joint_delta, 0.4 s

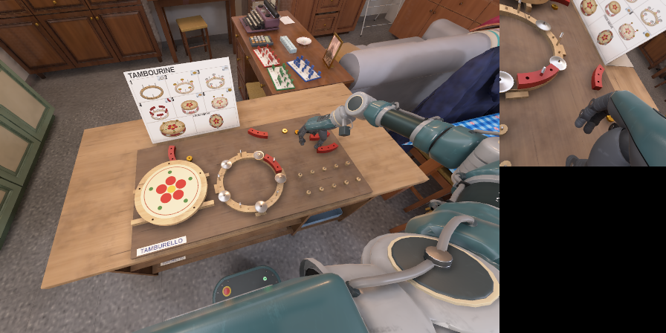R joints 53 72 -70 81 113 -50 -53, 512 -378 106, -8 2 -100, 69 72 -4, 37, tips 15 21 124, 24 73 125, 6 73 125, -10 40 66, -21 39 60. Torso joints 772. Base. Camera 120 -25 680, 52 -14 -84, -27 -96 0

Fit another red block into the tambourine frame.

R465571463511300717937500t500500500i500500500m500500500r500500500l500500500 B500500500
